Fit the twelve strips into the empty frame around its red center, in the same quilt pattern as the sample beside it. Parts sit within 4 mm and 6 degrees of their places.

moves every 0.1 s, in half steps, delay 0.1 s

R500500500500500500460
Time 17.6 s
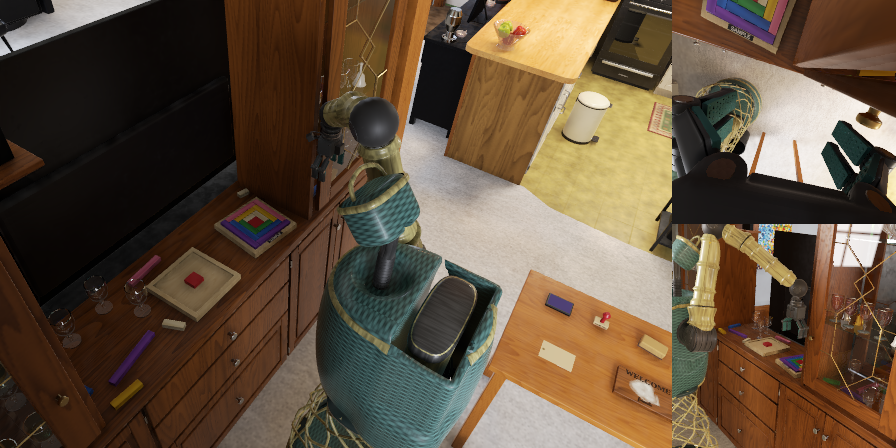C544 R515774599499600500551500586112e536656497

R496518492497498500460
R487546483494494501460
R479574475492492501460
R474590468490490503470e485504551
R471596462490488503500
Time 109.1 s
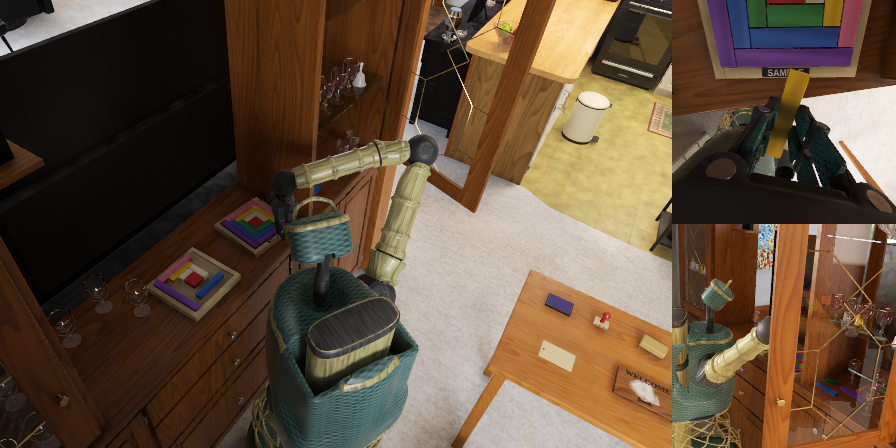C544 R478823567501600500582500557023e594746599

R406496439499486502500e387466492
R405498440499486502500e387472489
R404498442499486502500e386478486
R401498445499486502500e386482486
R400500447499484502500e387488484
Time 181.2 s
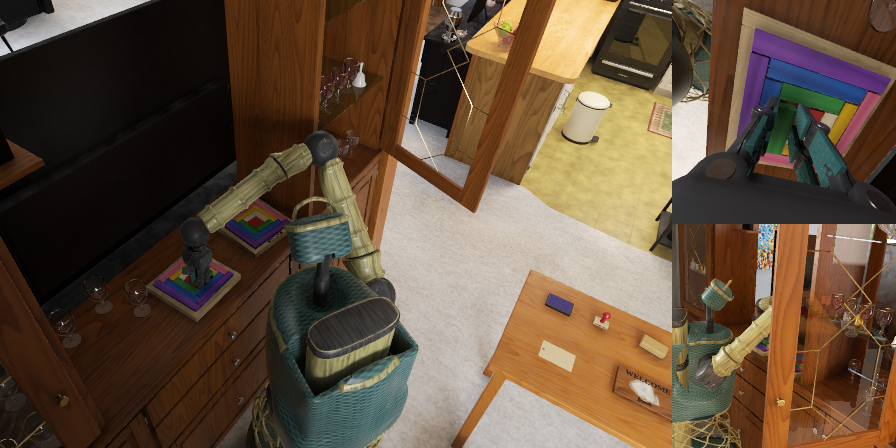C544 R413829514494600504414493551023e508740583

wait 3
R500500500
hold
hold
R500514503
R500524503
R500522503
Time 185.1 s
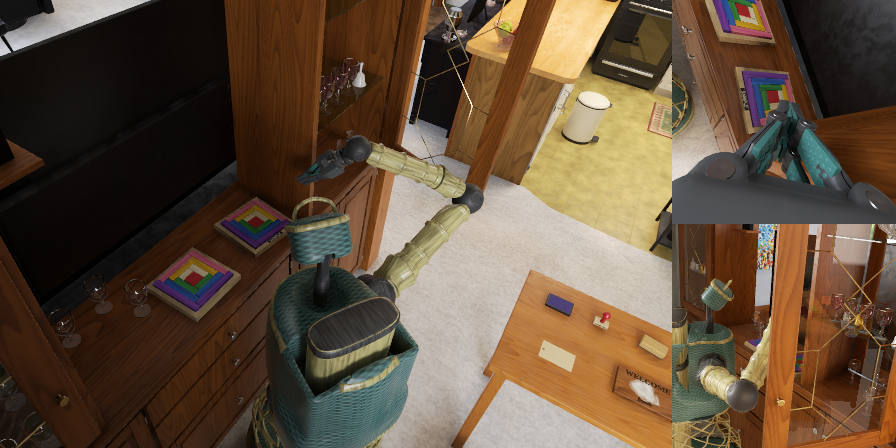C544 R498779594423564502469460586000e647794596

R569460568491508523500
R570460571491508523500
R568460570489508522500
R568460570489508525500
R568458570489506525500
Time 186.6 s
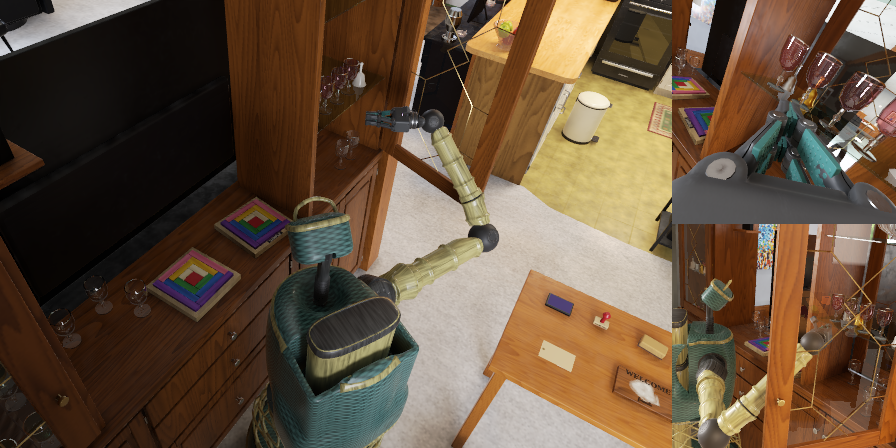C544 R554748649400504505504480598000e668827580

R495498496
R494498495
hold
hold
R494498495
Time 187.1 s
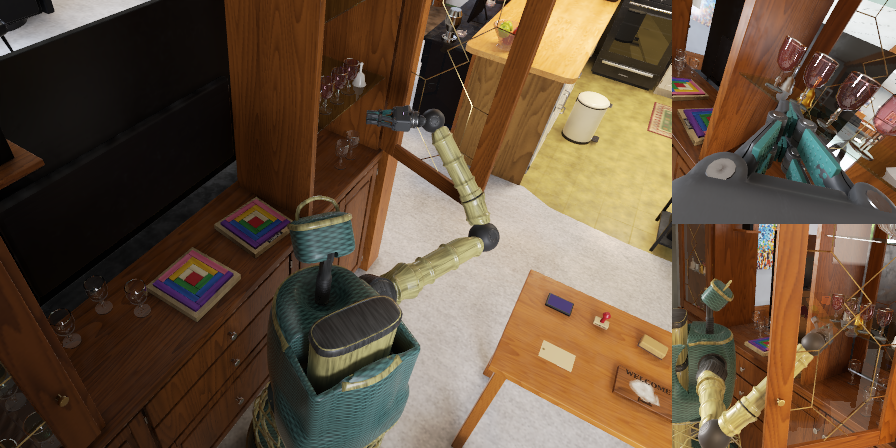C544 R553748650400504505504480598000e668826581

R492498494
R494500495
hold
hold
hold
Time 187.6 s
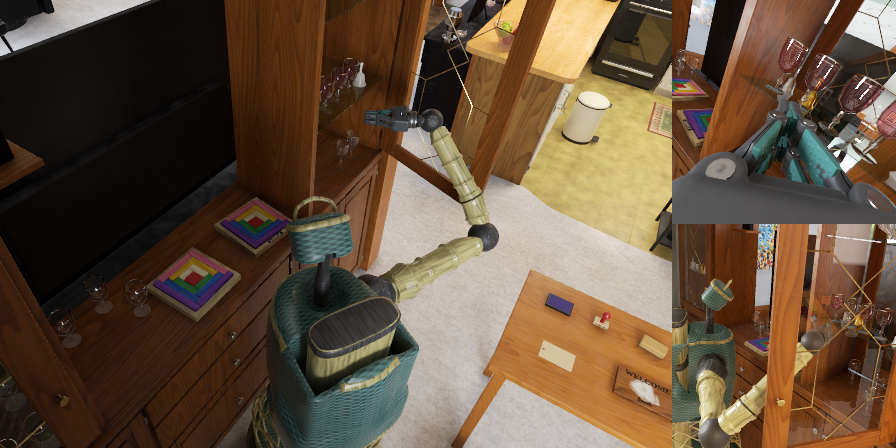C544 R552748648400504505504480598000e668826581

hold
B500500496
B500500486
B500500472
B500500459
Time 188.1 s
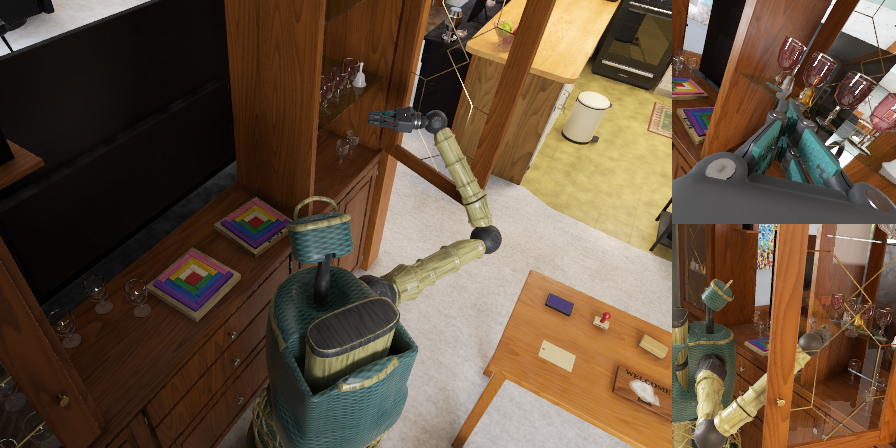C544 R558748648400504507506480598000e670827578

R502498497 B500500447
B500500438
R502498497500502500500 B500500431
B500500428
R495498496 B500500428
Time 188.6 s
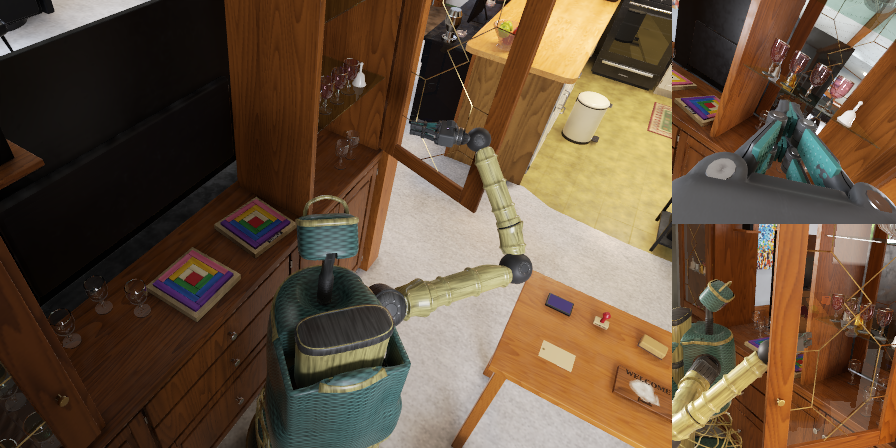C544 R599748635405504530529480594000e690827544

B500500430
B500500435
B500500444
B500500454
B500500467
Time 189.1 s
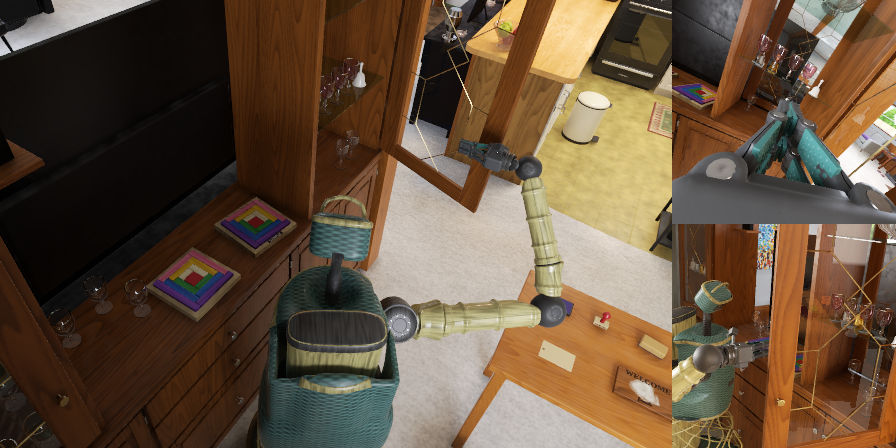C544 R638748611415504552551480584000e704826499

R486498502 B500500481
hold
R488500503500498500500
hold
R497500500
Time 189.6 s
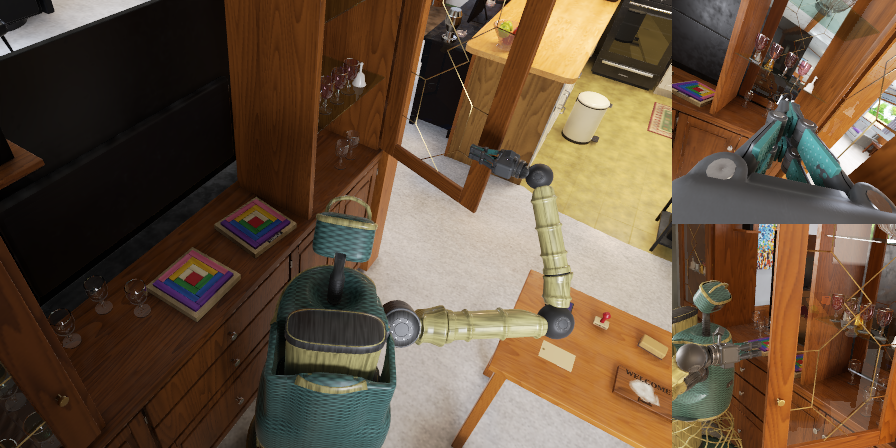C544 R643748605417504556554480582000e706825488

hold
hold
hold
hold
hold
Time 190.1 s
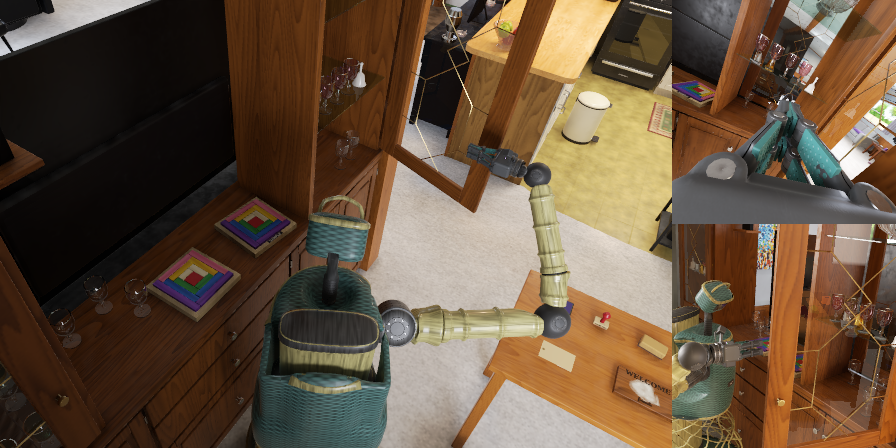C544 R641747605417504556554479582000e706826487

hold
R526502505
R551504508
R575508510
R588508512
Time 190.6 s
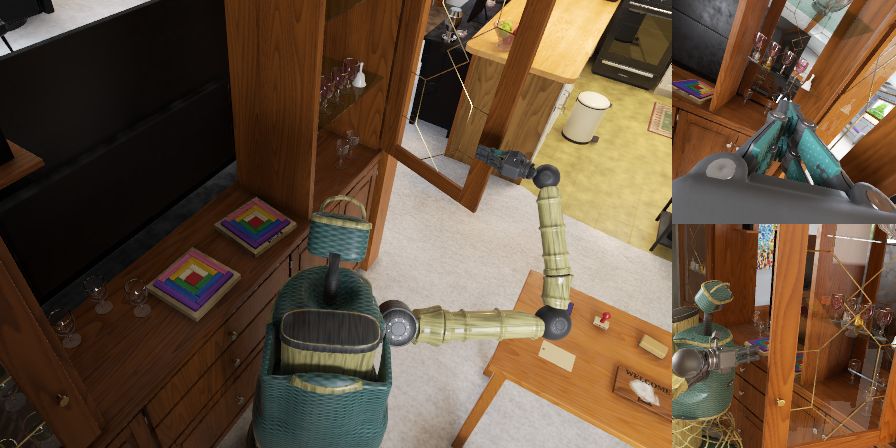C544 R652749606417504556554480582000e706827487

R597508514502500501500
R596508518
R593506529502500504500
R586504541
R580502554503502502500
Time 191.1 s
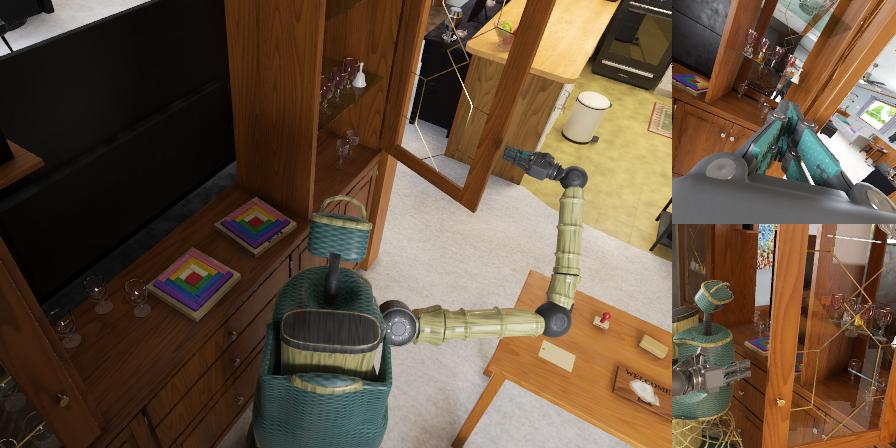C544 R679752612417501555554480582000e706826488

R569496565503502502500
R556494573500502503500
R539490578
R513488577498502499500
R484484573
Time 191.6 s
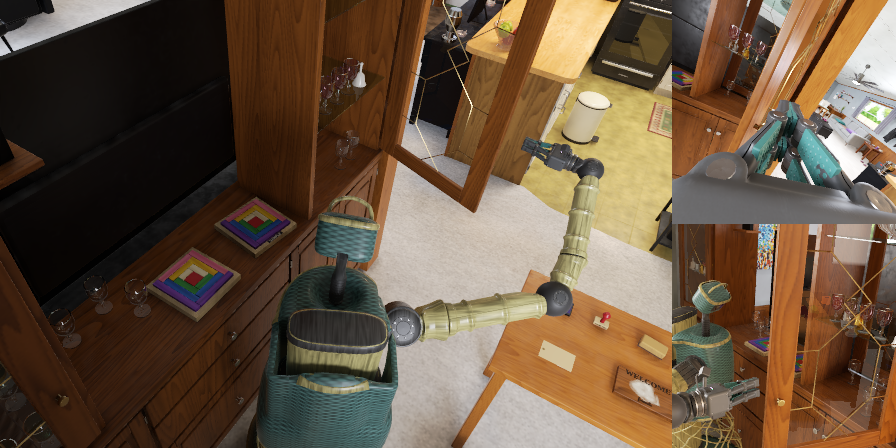C544 R700752631417498556555481581000e703813502

R452480572498502496500
R428480568498504493500
R424484553498502493500e488490536
R440488535498502496500e494502525
R467496518
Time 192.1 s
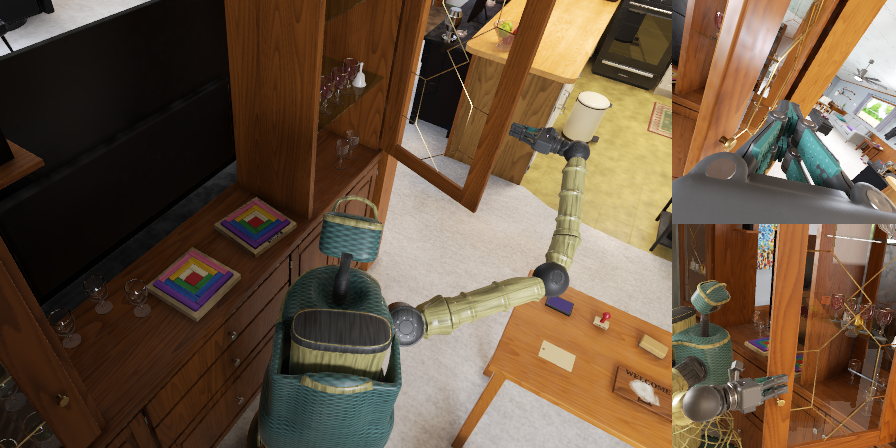C544 R689748647418502557555480581000e698803515

R491502506
R504504501500500500500
hold
R510508497
R501508486498500499500
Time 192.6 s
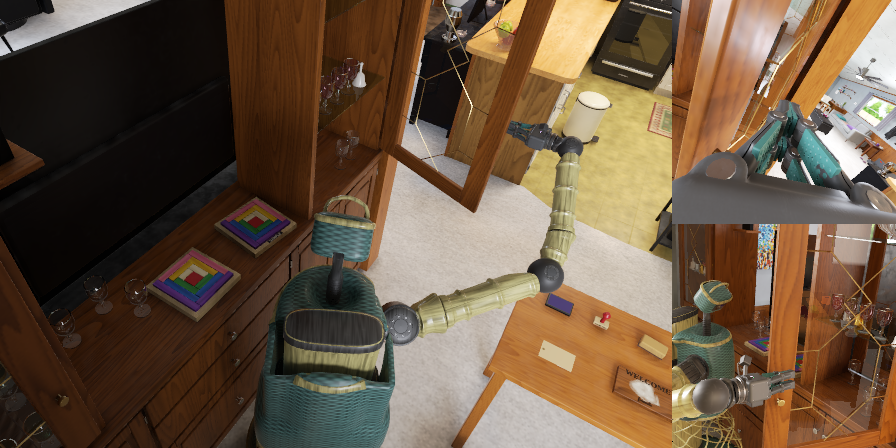C544 R684747649418504557555479581000e698802517

R490506473496498495500
R482504467498496493500
R475504467498494493500
R471502469498494493500
R469500468498496493500
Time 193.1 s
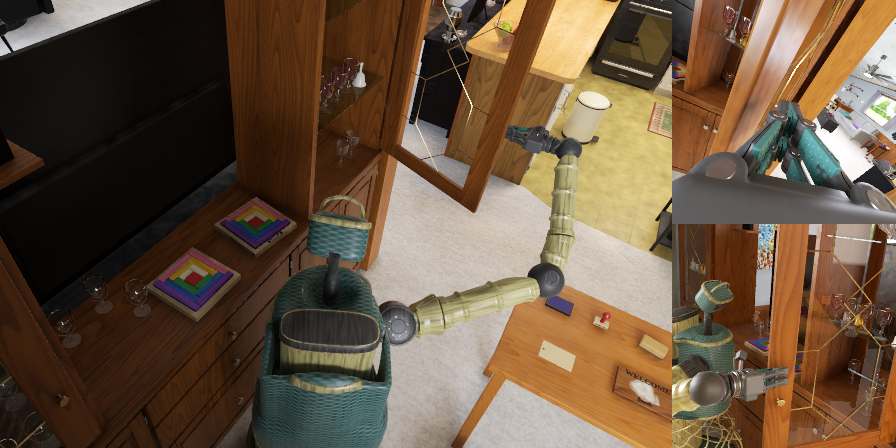C544 R679748642416509554552479583000e699804512

R465500470498496493500
R461498469499494492500
R454496468499494492500
R448496467499494492500
R438496462498494489500
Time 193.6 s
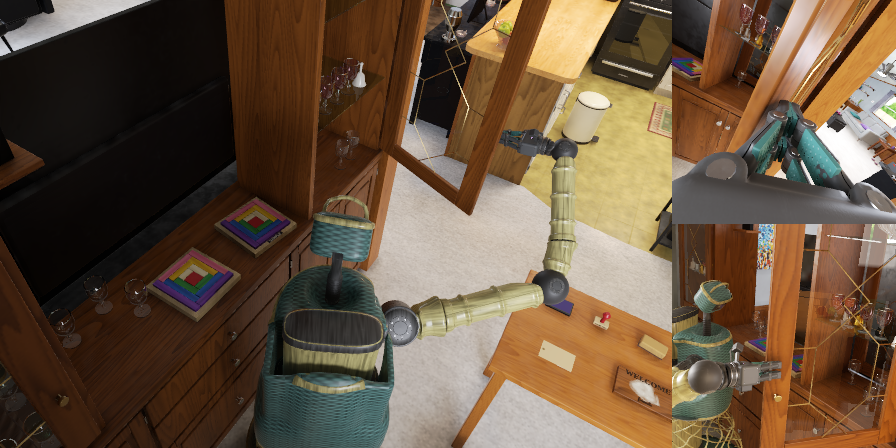C544 R671748633415515551547477585000e701806507

R431496459498492489500
R423496456497490488500
R418496457496490485500
R415496457498490486500
R415498460498490486500
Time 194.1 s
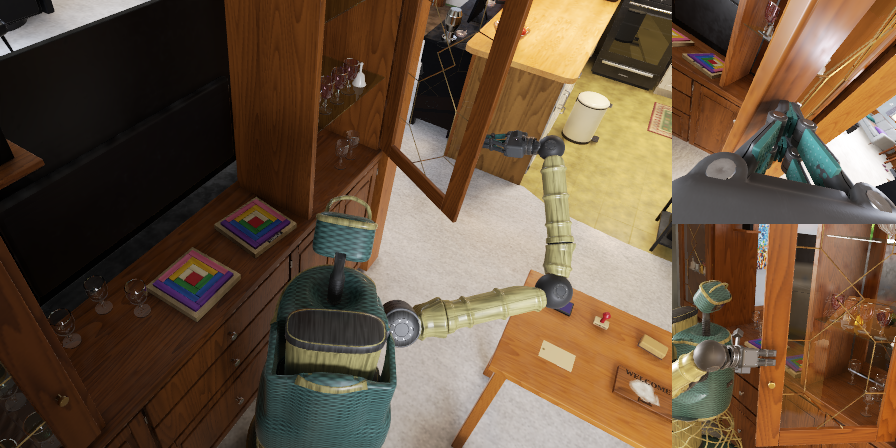C544 R652748622414526544537474589000e701806504

R417498464498490486500
R419500468498490486500
R420500471498490486500
R423500473498490489500e496494512
R425502477498488489500
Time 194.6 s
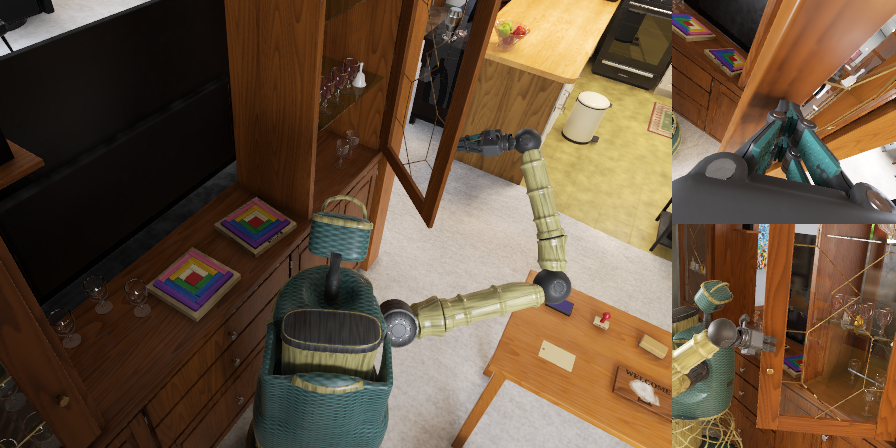C544 R627746613415538536526471592000e700801504

R428504480499488487500
R429500482499490487500
R419498482498490489500
R408496487499490487500
R405498490499490487500
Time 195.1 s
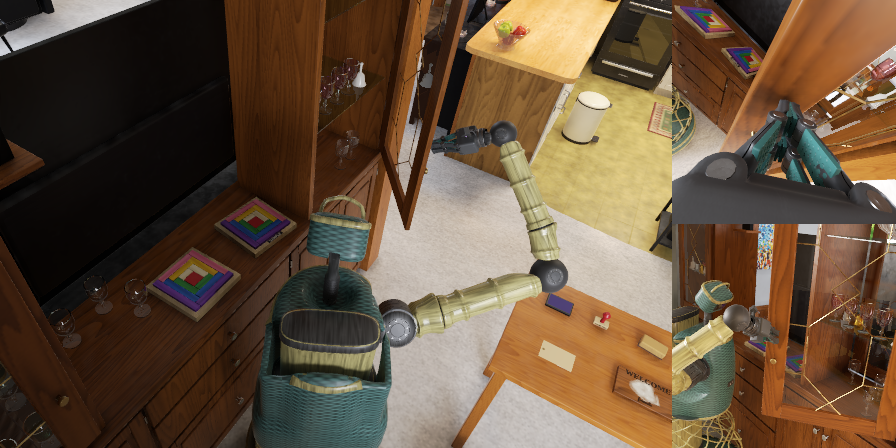C544 R606747608417548527513470595000e697794509

R406498493499490487500
R412498495499490487500
R417498498499490487500
R414498502499490487500e464452543
R409498505501488486500
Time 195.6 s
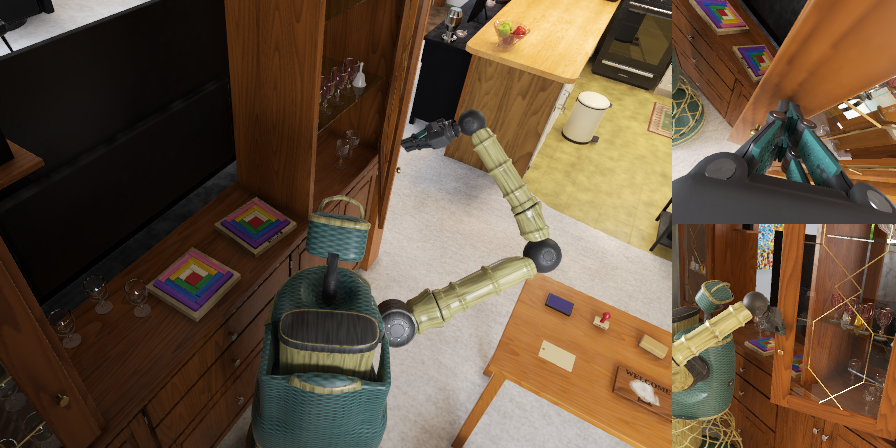C544 R582746607421559519500470595000e690781518

R410498511502488487500
R413498513501490488500
R415498514501490488500
R415498522501490488500
R414498526501490488500e435454554
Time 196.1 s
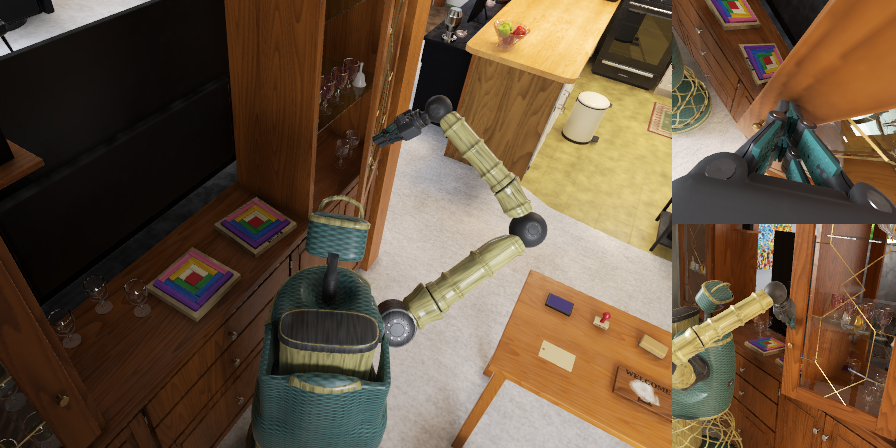C544 R558745610428568511486470594000e676766531

R418498527502490487500e434458556
R424498529501490488500
R433496528502490491500
R441498526502492491500
R451498523502494491500
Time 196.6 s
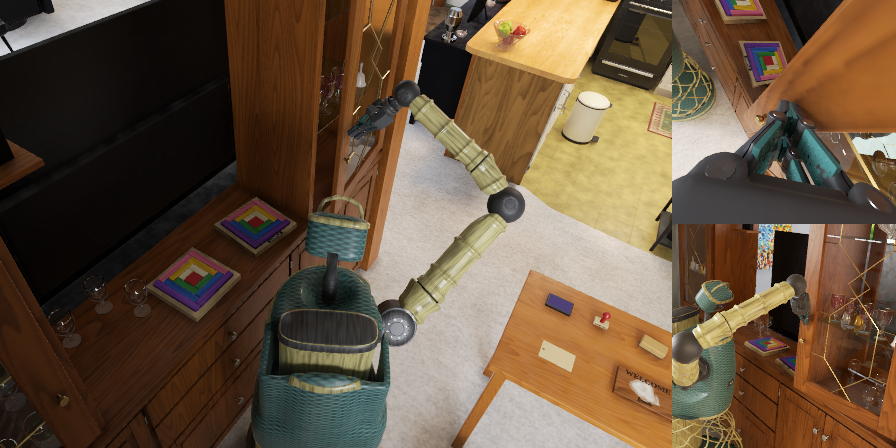C544 R537745618435576505473471592000e658754545

R457498521502496494500
R464498518501496496500
R471498516501496496500
R475498514502496497500
R477498511502498497500
